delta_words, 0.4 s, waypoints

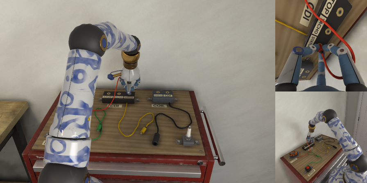R -40 569 926, -5 97 25, 6 -24 97, 8, tips 0 -13 145, 10 6 144, -9 7 144. Base. Camera 620, 0 53 85, 100 0 0

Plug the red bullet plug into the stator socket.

R down 9 tipaway 0 close 8t500517491i481488487m519488487 B500500500
